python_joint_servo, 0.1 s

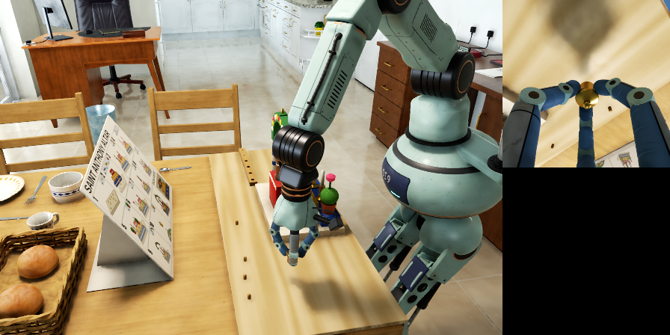R joints -30 41 97 -7 35 23, 437 270 91, 1 0 -100, 97 22 1, 21, tips 0 -17 147, 16 10 146, -18 10 146. Torso joints 284. Base. Camera 636 922 663, -15 -87 -47, -98 18 -2
arm.servo_j([-0.530, 0.722, 1.698, -0.115, 0.607, 0.397])
arm.gripper.move(0.021)
arm.move_thumb(0.000, -0.017, 0.147)
arm.move_index(0.016, 0.010, 0.146)
arm.move_middle(-0.018, 0.010, 0.146)
torso.move(0.284)
base.move(0.000, 0.000, 0.000)

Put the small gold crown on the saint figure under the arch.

arm.servo_j([-0.513, 0.613, 1.733, -0.101, 0.688, 0.312])
arm.gripper.move(0.006)
arm.move_thumb(0.000, -0.012, 0.145)
arm.move_index(0.009, 0.006, 0.143)
arm.move_middle(-0.012, 0.007, 0.144)
